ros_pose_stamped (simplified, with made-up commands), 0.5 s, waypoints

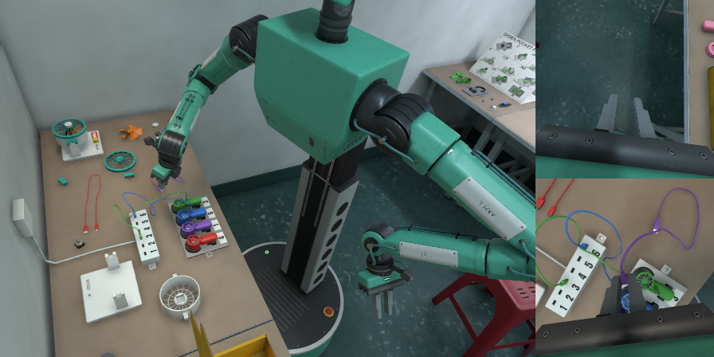R 353 -355 160, 11 -24 -96, -91 -42 0, 11. L 167 438 193, 20 51 -84, 93 -37 -1, 22. Base. Camera 795 531 1126, -54 -49 -69, -73 67 9
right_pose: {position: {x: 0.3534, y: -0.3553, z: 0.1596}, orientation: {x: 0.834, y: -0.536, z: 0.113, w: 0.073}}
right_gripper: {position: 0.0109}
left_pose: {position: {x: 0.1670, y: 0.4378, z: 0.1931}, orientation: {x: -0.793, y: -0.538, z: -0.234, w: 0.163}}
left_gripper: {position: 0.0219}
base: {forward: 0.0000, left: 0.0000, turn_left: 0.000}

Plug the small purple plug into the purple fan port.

right_pose: {position: {x: 0.3253, y: -0.2641, z: 0.1473}, orientation: {x: 0.894, y: -0.322, z: 0.295, w: 0.104}}
right_gripper: {position: 0.0000}
left_pose: {position: {x: 0.1664, y: 0.4379, z: 0.1931}, orientation: {x: -0.793, y: -0.538, z: -0.234, w: 0.162}}
